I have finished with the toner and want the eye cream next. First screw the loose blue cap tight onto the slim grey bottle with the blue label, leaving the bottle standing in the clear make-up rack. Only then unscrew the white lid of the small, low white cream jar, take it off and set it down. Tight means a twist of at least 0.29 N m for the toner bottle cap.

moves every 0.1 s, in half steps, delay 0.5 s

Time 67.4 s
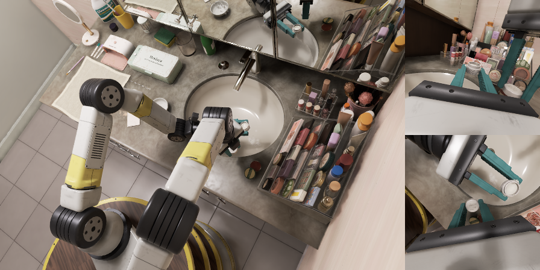C564 R461764336500600500577500564033e443649262 L477762356600500493493500400033e376680360

R491528483500510500500
R495528492
R498524496
R499516497500500500500
R501510498500500500513
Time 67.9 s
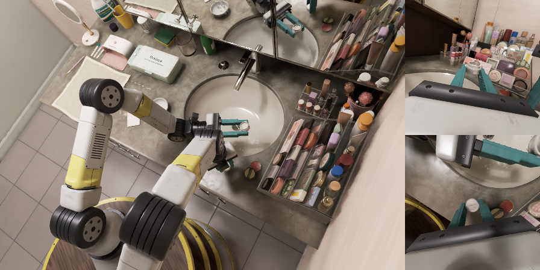C564 R453772323501600500593499537033e438644260 L477762356600500493493500400033e376680360

hold
hold
hold
hold
hold
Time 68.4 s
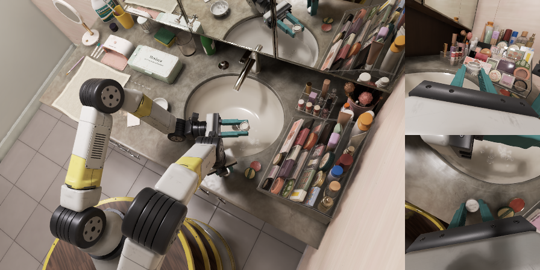C564 R452779321501600500595499532033e438646263 L477762356600500493493500400033e376680360

hold
hold
hold
hold
R499490497
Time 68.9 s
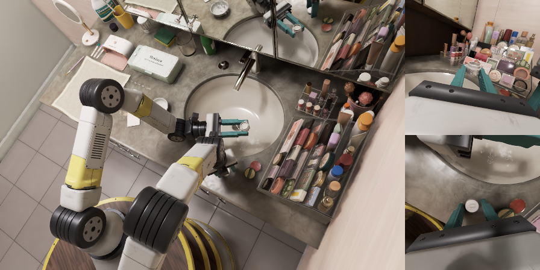C564 R452780321501600500595500532046e438647263 L477762356600500493493500400033e376680360

R498480499
R501468503504502500500
R505462508509506501500
R511462513518510501500
R514466523525512501500
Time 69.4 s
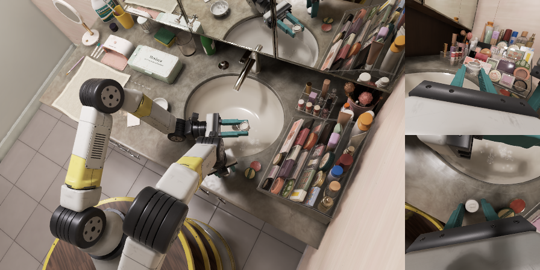C564 R452780321501600500595499532046e438647263 L477762356600500493493500400033e376680360

R518470527528516500500
R521472531532518501500
R521474531534516502500
R521472531533516499500
R521474531533518499500
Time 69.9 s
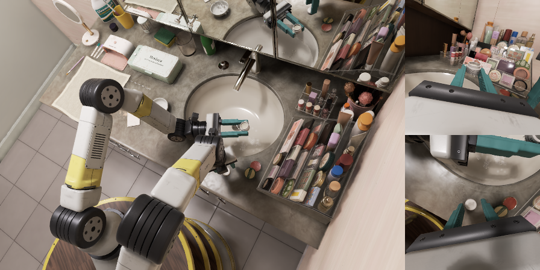C564 R454772324500600507596498528046e438642257 L477762356600500493493500400033e376680360

R521472531532518501500
R522472530534518502500
R522472530534518502500
R522472530532516501500
R521470531533516499500
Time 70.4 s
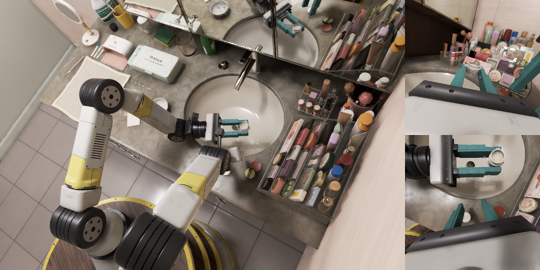C564 R459764333503593536599492511046e440637249 L477762356600500493493500400033e376680360

R520470528533518499500
R521470527532518501500
R521476527529516501500
R522482530528514500500
R517494529521508501500
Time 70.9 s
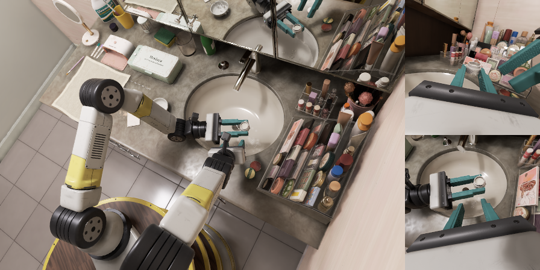C564 R466757342511578562599493491046e444637243 L477762356600500493493500400033e376680360

R511504528512504500500
R508508521505504499500
R503508511503502499500
R501504503
R501500498
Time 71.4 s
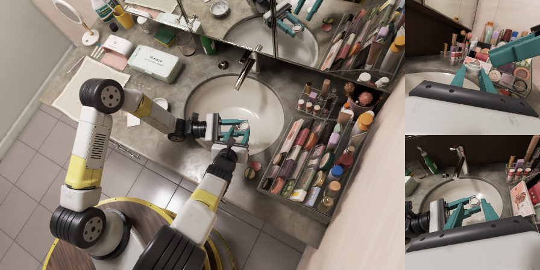C564 R471751350521560578597498475046e449641244 L477762356600500493493500400033e376680360

hold
hold
hold
hold
hold
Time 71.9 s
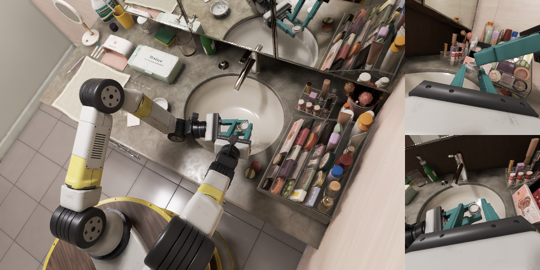C564 R474752356524553581596500472046e451646248 L477762356600500493493500400033e376680360

hold
hold
hold
hold
hold
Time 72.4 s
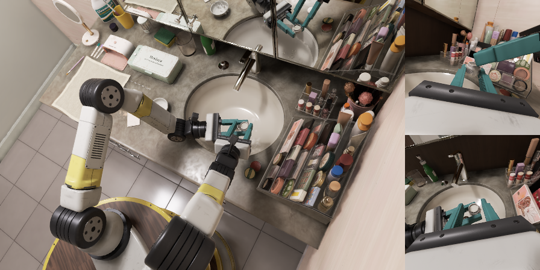C564 R474752356524553581596500472046e451646248 L477762356600500493493500400033e376680360

hold
hold
hold
R500500500
R501502503
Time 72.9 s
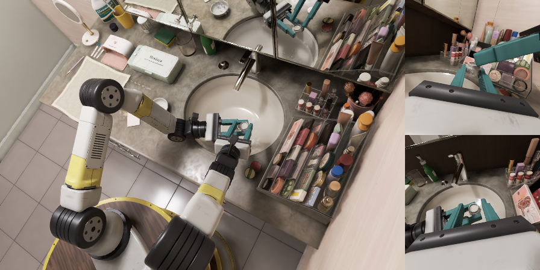C564 R474752356524553581596500472046e451646248 L477762356600500493493500400033e376680360

R501508505
R503510507
R501508505
R501504503
hold
